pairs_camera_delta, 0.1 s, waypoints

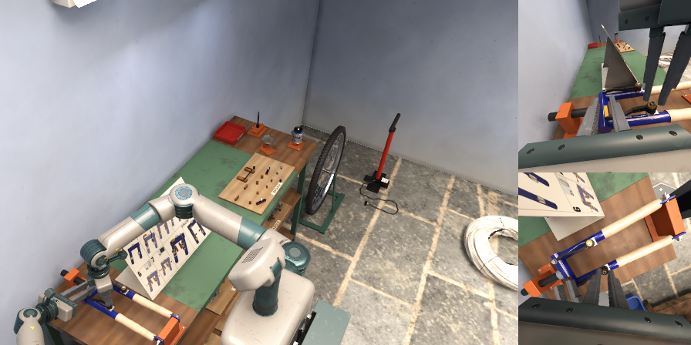R -536 451 1598, -6 75 66, 46 61 -65, 16. L -624 420 1647, 39 -19 90, 89 35 -31, 24. Base. Camera 1568, 6 -75 -66

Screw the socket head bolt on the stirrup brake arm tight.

R: position x=-1 y=+8 z=+7 rotation rx=+0.1 ry=+0.2 rz=-0.3 grip=-1 | L: position x=-2 y=+11 z=+8 rotation rx=-0.1 ry=-0.2 rz=-0.1 | base forward=+0 left=+0 turn_left=+0.0
